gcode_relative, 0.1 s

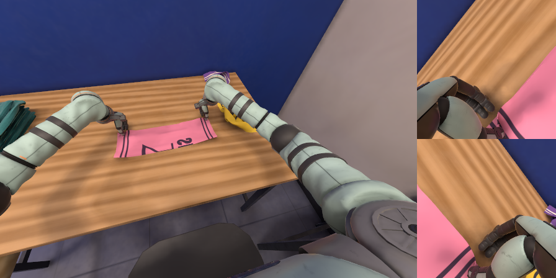R 636 -151 842, -18 -2 -98, 97 15 -18, 24, tips 13 21 104, 18 58 105, 3 58 105. L 629 208 841, -18 1 -98, -98 8 18, 24, tips 13 -21 104, 18 -58 105, 4 -58 105. Base. Head -15 45. Camera 149 -21 1339, 57 -18 -80, -26 -97 4

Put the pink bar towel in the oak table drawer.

T1 G91 G1 X6.6 Y-1.3 Z0.7 A0.1 B-1.1 C0.7 S23.6
T2 G91 G1 X6.4 Y1.9 Z0.9 A-0.1 B-1.3 C-0.5 S23.7
